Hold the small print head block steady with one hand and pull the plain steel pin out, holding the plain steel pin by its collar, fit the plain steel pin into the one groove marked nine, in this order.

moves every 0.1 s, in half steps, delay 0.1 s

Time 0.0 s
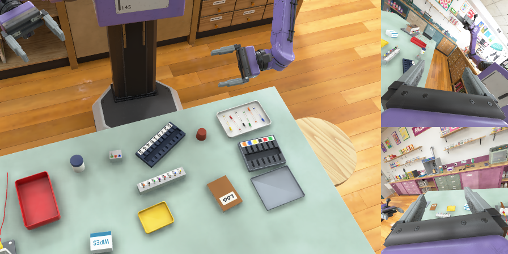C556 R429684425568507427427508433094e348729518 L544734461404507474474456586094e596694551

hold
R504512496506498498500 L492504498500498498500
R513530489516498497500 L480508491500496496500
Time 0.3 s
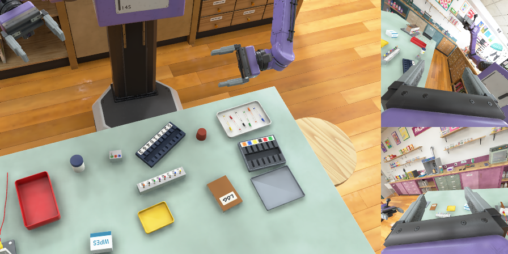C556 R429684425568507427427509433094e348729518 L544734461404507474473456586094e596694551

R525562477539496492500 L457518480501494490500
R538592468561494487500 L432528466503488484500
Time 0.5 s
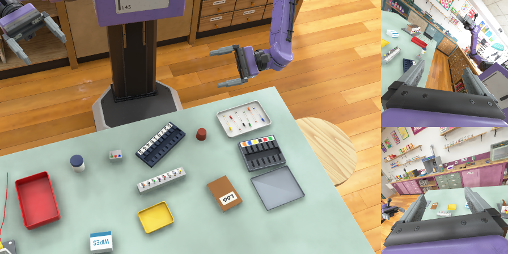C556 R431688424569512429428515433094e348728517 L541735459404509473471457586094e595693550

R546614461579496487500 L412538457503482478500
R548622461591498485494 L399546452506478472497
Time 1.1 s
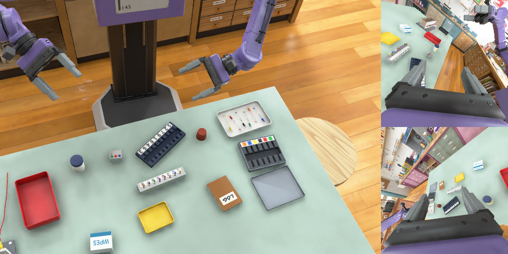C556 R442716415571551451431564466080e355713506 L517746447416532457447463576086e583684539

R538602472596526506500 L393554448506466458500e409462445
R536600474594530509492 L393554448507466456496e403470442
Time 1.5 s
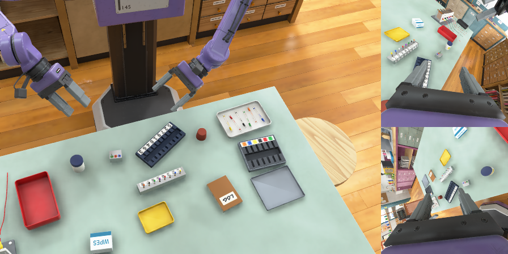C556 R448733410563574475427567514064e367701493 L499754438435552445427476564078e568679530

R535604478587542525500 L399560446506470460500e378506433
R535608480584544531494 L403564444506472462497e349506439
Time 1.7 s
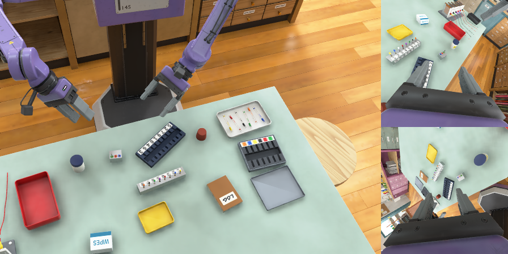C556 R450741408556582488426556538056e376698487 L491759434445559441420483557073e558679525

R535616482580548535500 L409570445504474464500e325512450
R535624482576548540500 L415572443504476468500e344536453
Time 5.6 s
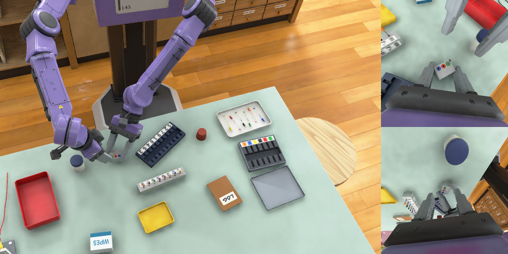C556 R459778405531592523440500580026e412712469 L467793410469571437410501544049e530716503

R513538511
R515542511
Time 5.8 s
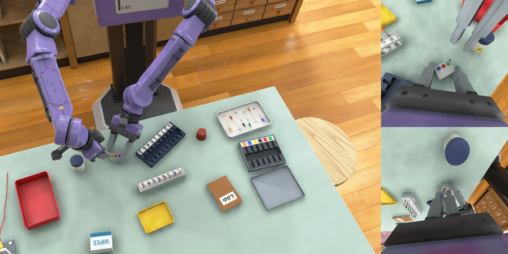C556 R460780405531592523440500580013e412712469 L467793410469571437410501544049e530716503

R514538509
R512530509
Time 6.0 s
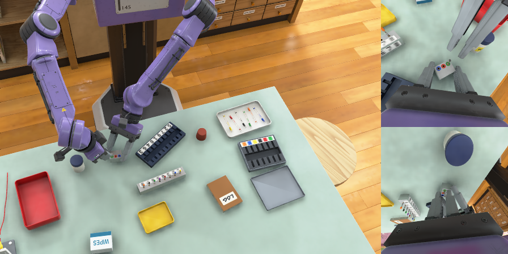C556 R461784406531592523440500580013e412714468 L467793410469571437410501544049e530715503

R508522506
R506514504
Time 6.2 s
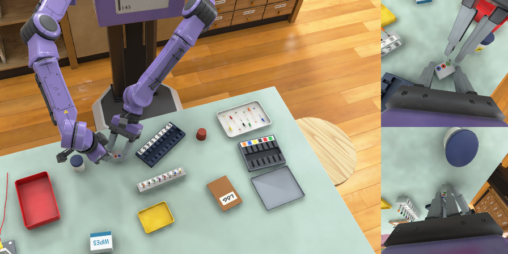C556 R462786407531592523440500580013e412714468 L467793410469571437410501544049e530715503

hold
R502504502
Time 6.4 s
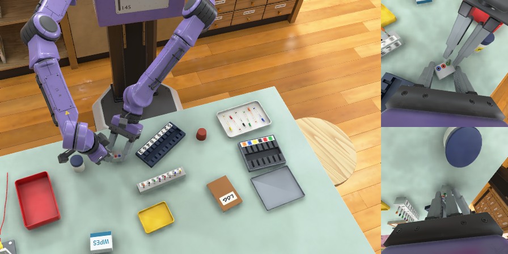C556 R462787407531592523440500580013e412715468 L467793410469571437410501544049e530715503

hold
hold
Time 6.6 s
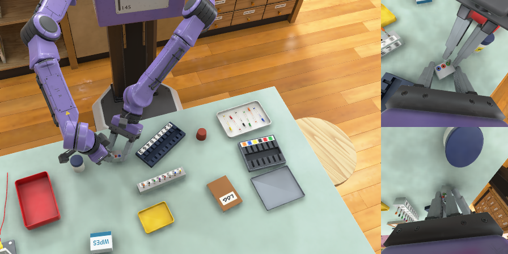C556 R463788407531592523440500580013e411715468 L467793410469571437410501544049e530716503

hold
R500500500500498500487
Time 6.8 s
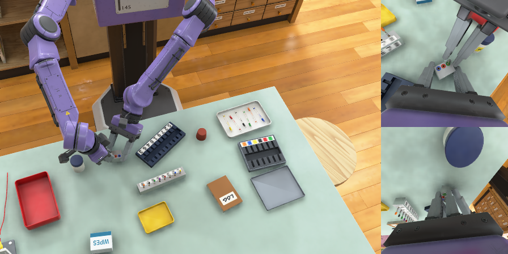C556 R463788407531592523440500580013e411715468 L467793410469571437410501544049e530716503

hold
hold
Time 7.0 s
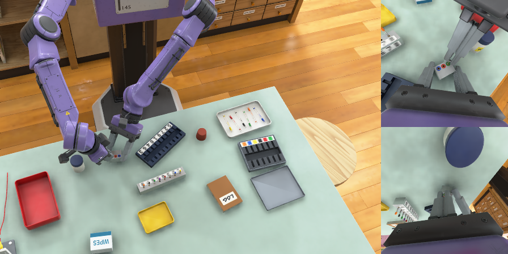C556 R463788407531592523440500580004e412715468 L467793410469571437410501545049e530715503

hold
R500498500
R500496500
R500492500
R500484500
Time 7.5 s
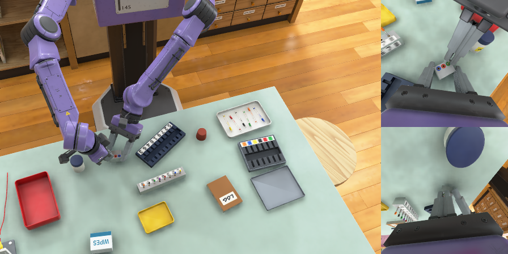C556 R462788407531592523440500580004e412715468 L467793410469571437410500544049e530715503

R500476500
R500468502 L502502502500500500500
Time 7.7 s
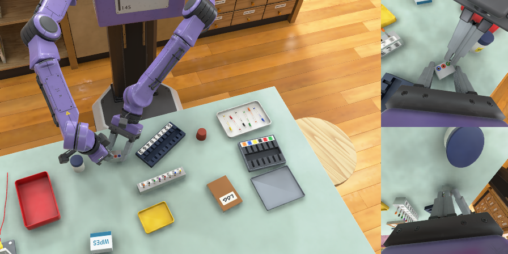C556 R462787407531592523440500580004e412714468 L467793410469571437410500544049e530715503

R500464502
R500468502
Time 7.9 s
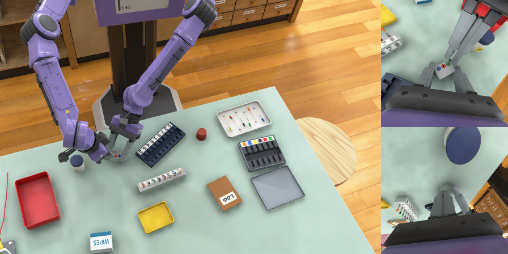C556 R462784407531592523440500580005e411713469 L467793410469571437410500544049e530715503

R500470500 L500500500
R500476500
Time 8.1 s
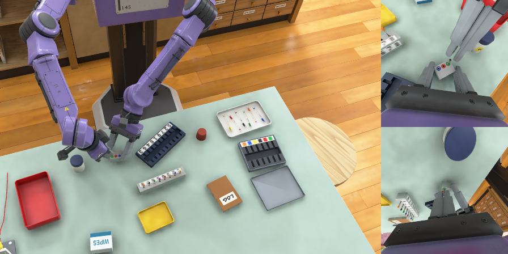C556 R463781407531592523440500580000e411711469 L467793410469571437410500544049e530715503

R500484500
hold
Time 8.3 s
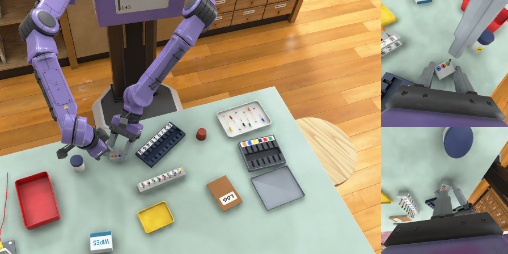C556 R462779407531592523440500580000e411711469 L467793410469571437410500544049e530715503

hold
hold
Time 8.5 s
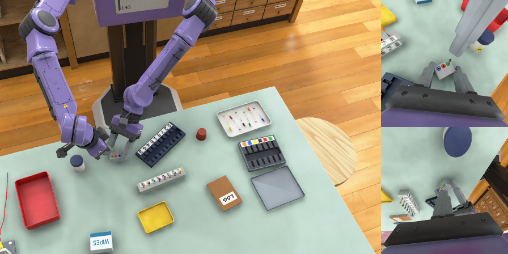C556 R462779407531592523440500580000e411711469 L467793410469571437410500544049e530715503

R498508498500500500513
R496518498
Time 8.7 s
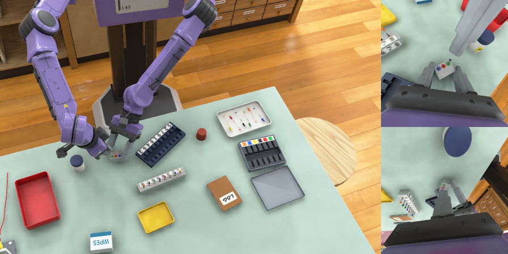C556 R462779407531592523440500580000e411711469 L467793410469571437410500544049e530715503

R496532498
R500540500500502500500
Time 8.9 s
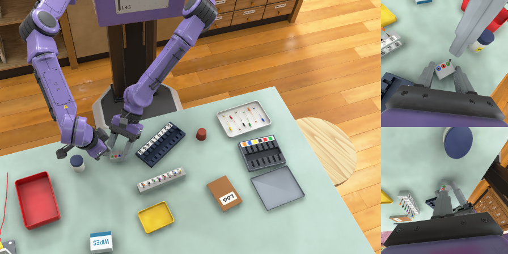C556 R462781407531592524440500580000e411712469 L467793410469571437410500544049e530715503

R502538500
R504528502
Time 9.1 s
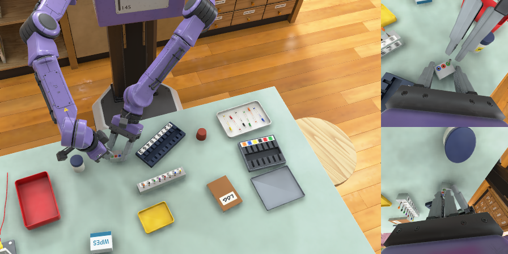C556 R462784407531592523440500580013e411714468 L467793410469571437410500544049e530715503

R504518502
R504512502
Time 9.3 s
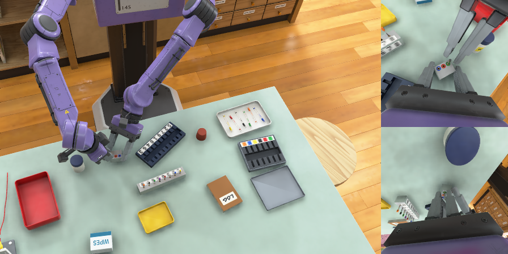C556 R462786407531592523440500580013e412714468 L467793410469571437410500544049e530715503

hold
hold
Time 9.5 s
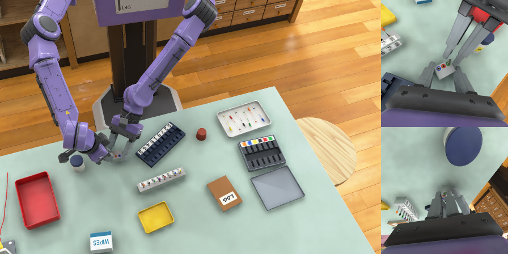C556 R463787407531592523440500580013e412715468 L467793410469571437410500544049e530715503

hold
R500500502500500500487
hold
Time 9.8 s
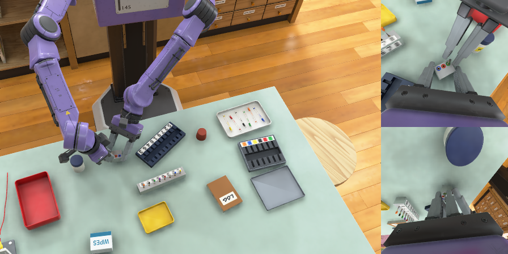C556 R463787407531592523440500580013e412715468 L467793410469571437410500544049e530715503

hold
hold
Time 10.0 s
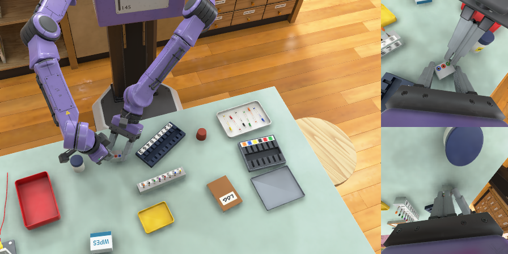C556 R463787407531592523441500580004e411715468 L467793410469571437410500545049e530715503

R500498500
R500496500
R500490500
R500482500
R500472502
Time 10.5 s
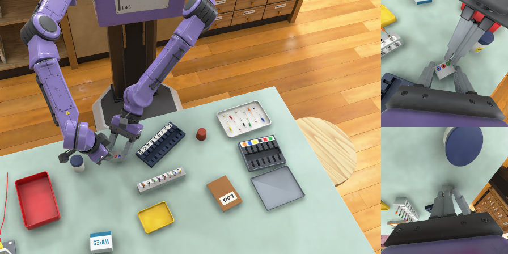C556 R463787407531592523440500580004e411714468 L467793410469571437410500545049e530715503

R502464502
R500460502
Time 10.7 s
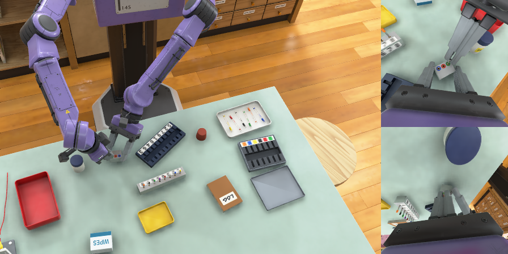C556 R463785407531592523440500580004e411713469 L467793410469571436410500545049e530715503

R500466500
R500474500
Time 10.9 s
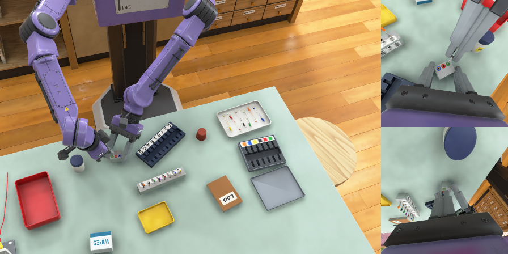C556 R463781407532592523441500580004e411711469 L467793410469571437410500544049e530715503

R500484500
hold
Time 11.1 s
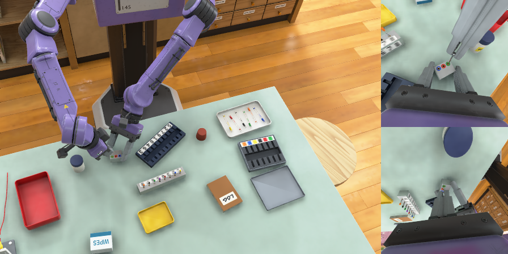C556 R463779407531592523441500580004e411711469 L467793410469571437410500544049e530715503

hold
hold
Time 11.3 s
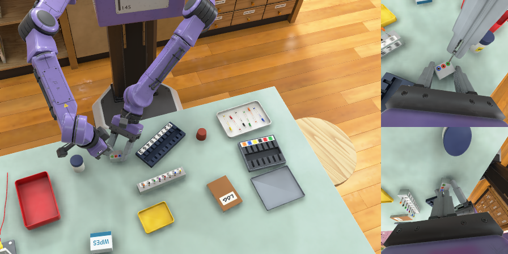C556 R463779407531592523440500580004e411711469 L467793410469571437410500544049e530715503

hold
L500500500500500500511
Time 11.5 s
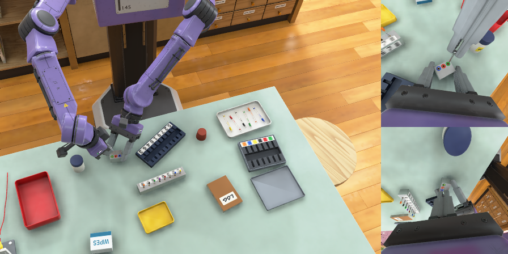C556 R463779407531592523440500580004e411711469 L467793410469571437410500544049e530715503

hold
hold
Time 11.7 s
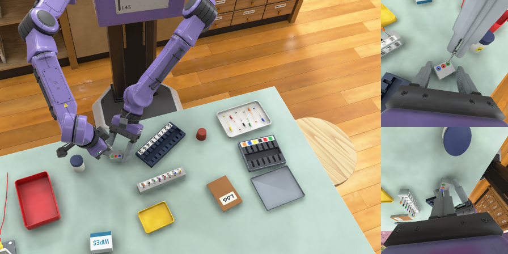C556 R463779407531592523440500580004e411711469 L467793410469571437410500544060e530715503

hold
L502496504
L504492508
R504494502498498500500 L509480517e522476503
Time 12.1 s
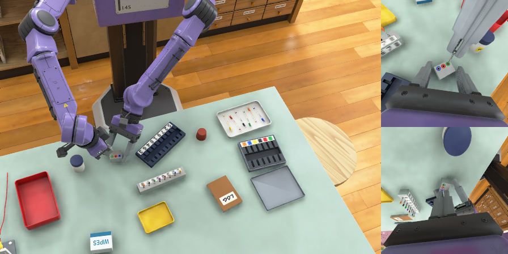C556 R463779407531592523440500580004e411711469 L467793410469571437410500544060e530715504

R510480507496496498500 L516468529e536460506
R525474513486484491500 L532454542502502500500e551440513
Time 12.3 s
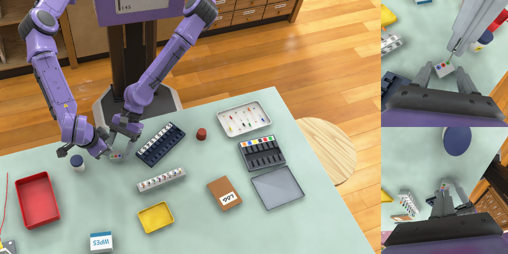C556 R463778407531592523440500580004e410710469 L468792412469571437410501544060e532712504

R547474525469466480500 L553444551504504498500
R564482534451450473500 L583446549506508494500
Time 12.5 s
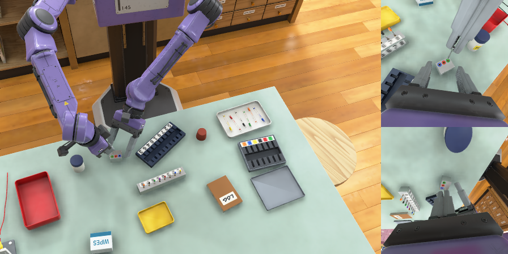C556 R465776408533592521437505577004e408708470 L470788415469571437411500545060e537706505

R572488536438438470500 L614458537510510493500
R574492536432434470500 L639474524513514491500
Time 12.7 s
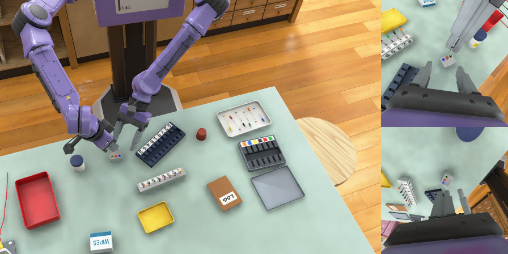C556 R470775411537592513427520565004e402705472 L477784419469573439412501547060e545701508

R572496534427434474500 L654486513515516491500
R568496534425434478500 L660492509517520491500
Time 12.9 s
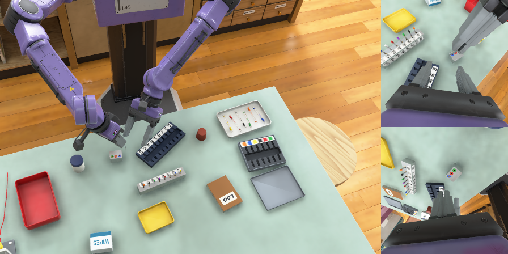C556 R476775414543590503419537545004e397705473 L488781420469575442413502550060e556701510

R564496536423436484500 L662496507519520489500
R562496536420438489500 L662496507519522489500
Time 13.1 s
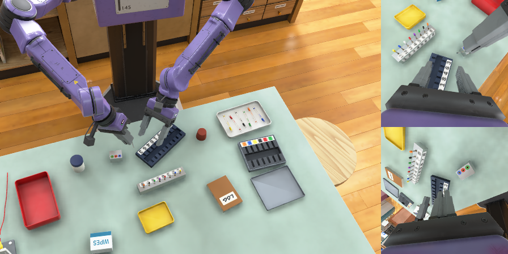C556 R481775416548587492415549521004e393705475 L501781421468579447416502554060e566704513

R562496538418440493500e487480511 L662496507517520491500
R560498538420444497500 L652496507514518493500
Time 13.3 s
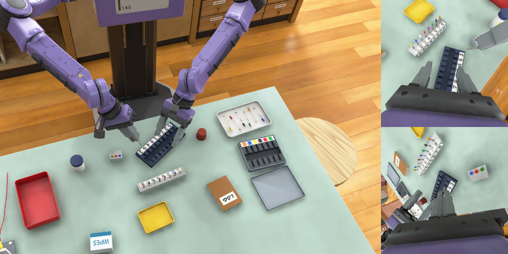C556 R486774419552583482415552494004e392703476 L514780421468582453419502559060e573707516

R558500537422448502500 L632496506512514495500
R554504537428454506500 L606498504510512497500
